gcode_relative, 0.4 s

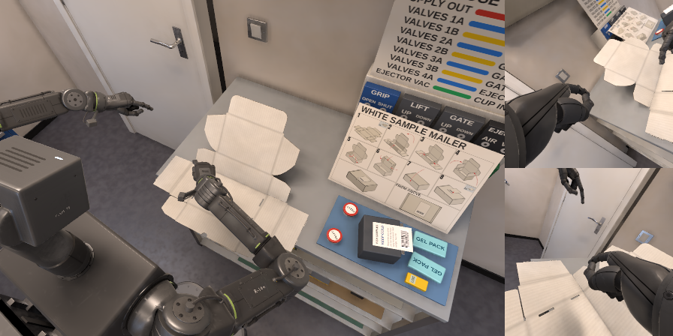R 441 122 942, 6 39 -92, 73 61 30, 0, tips 27 65 79, 24 92 102, 4 33 53, -8 32 49, -19 31 46. L 478 398 1051, 27 -14 -95, -84 44 -30, 0, tips 28 -66 79, 24 -92 102, 4 -34 53, -9 -32 49, -19 -32 46. Base. Camera 115 -376 1838, 43 34 -84, 57 -82 -5

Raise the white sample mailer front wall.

T1 G91 G1 X-3.6 Y1.1 Z1.5 A0.0 B-0.2 C0.0 S0.0
T2 G91 G1 X-5.2 Y1.8 Z1.4 A-0.1 B-0.1 C0.0 S0.5
M100 (base) -26.5 1.0 5.6
